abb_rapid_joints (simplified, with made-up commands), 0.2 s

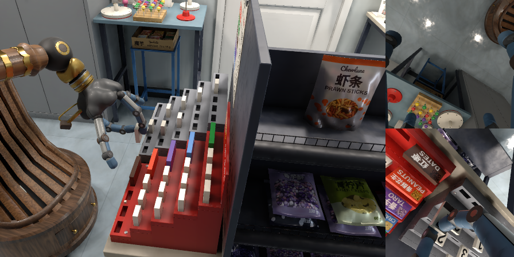R joints 50 75 -111 120 29 -67 -15, 697 -132 113, 59 12 -80, -19 98 0, 195, tips 0 -142 158, -10 -1 160, 0 140 160, -31 -1 184. L joints -9 100 80 117 -104 -95 -20, 426 613 403, 0 0 -100, 0 -100 0, 195, tips 0 110 179, 110 0 179, 0 -110 179, -110 0 179. Torso joints 381. Camera 1040 -727 665, -21 75 -62, 96 29 4
T_ROB_R: MoveAbsJ [50.4,74.7,-111.1,120.4,29.3,-66.6,-15.4], v10, fine, tool0;
T_ROB_R: g_MoveTo 195.4;
T_ROB_R: Set_thumb [0.0,-141.5,157.9];
T_ROB_R: Set_index [-9.7,-0.8,160.3];
T_ROB_R: Set_middle [0.0,140.3,160.4];
T_ROB_R: Set_ring [-30.8,-0.8,184.2];
T_ROB_L: MoveAbsJ [-8.9,100.3,79.5,117.0,-103.9,-94.5,-19.6], v10, fine, tool0;
T_ROB_L: g_MoveTo 195.4;
T_ROB_L: Set_thumb [0.0,109.8,178.8];
T_ROB_L: Set_index [109.8,0.0,178.8];
T_ROB_L: Set_middle [0.0,-109.8,178.8];
T_ROB_L: Set_ring [-109.9,0.0,178.8];
Set_torso [380.8];

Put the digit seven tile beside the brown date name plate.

T_ROB_R: MoveAbsJ [55.8,77.0,-112.4,119.6,31.1,-61.0,-19.0], v300, fine, tool0;
T_ROB_R: Set_thumb [0.0,-141.7,157.6];
T_ROB_R: Set_index [-11.1,-1.1,159.2];
T_ROB_R: Set_middle [0.0,140.0,160.7];
T_ROB_R: Set_ring [-28.3,-1.2,183.0];
T_ROB_L: MoveAbsJ [-9.0,100.2,79.7,117.1,-103.7,-94.4,-19.6], v10, fine, tool0;
Set_torso [382.7];
